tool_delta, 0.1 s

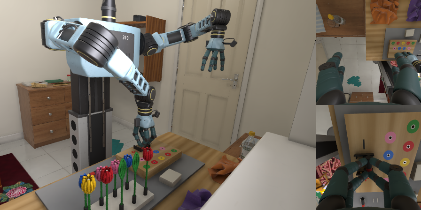R -34 388 769, 3 100 2, 75 -1 -66, 3, tips 18 -9 130, 19 10 130, -19 6 130, -19 -6 130. L 263 58 919, 0 100 0, -65 0 -76, 112, tips 19 66 131, 19 -66 131, -19 -66 131, -19 66 131. Base. Camera 465, 2 27 96, 100 -7 0

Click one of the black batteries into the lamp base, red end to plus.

R498500520500498500497t500505499i500491498m500495497r500505497 L502499501500500500500 B500500500
